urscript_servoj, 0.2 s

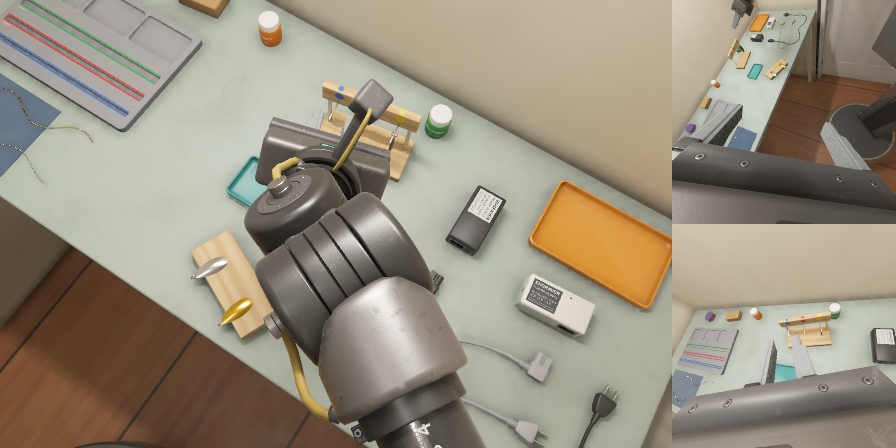R joints 34 100 -34 116 -45 -25 -46, 499 -621 234, 75 -24 -62, -42 -89 -16, 22. L joints 103 26 -67 105 -64 29 -124, 460 -13 381, -13 -73 -67, -77 50 -39, 110. Torso joints 693. Camera 218 -557 739, 32 -9 -94, -21 -98 1
servoj([0.6021, 1.7385, -0.6020, 2.0332, -0.7850, -0.4278, -0.8044]) # right
rq_move(203) # right
servoj([1.7893, 0.4525, -1.1777, 1.8263, -1.1129, 0.5023, -2.1568]) # left
rq_move(0) # left
set_torso([0.693])

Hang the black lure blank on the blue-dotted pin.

servoj([0.5425, 1.6593, -0.6428, 1.9381, -0.7764, -0.5256, -0.8528]) # right
